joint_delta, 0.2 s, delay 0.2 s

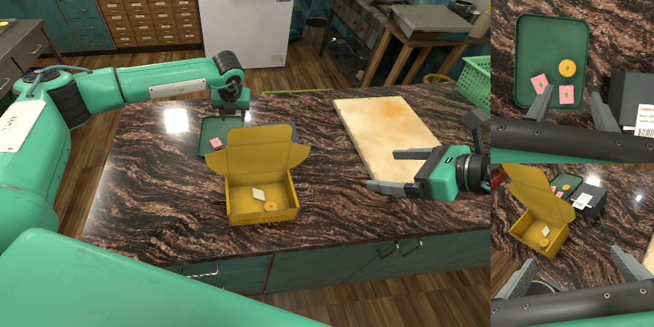R joints 39 62 -37 130 -99 58 -5, 506 -177 1174, 37 67 -64, 87 -50 -1, 110. L joints 80 39 -88 88 -113 78 64, 708 238 1054, 27 6 -96, 22 -97 0, 55. Torso joints 785. Base. Head 17 51. Camera 129 21 1570, 60 18 -78, 29 -96 0

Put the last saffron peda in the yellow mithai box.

R500501500501500499500500 L466486493433482447460500 B500500500
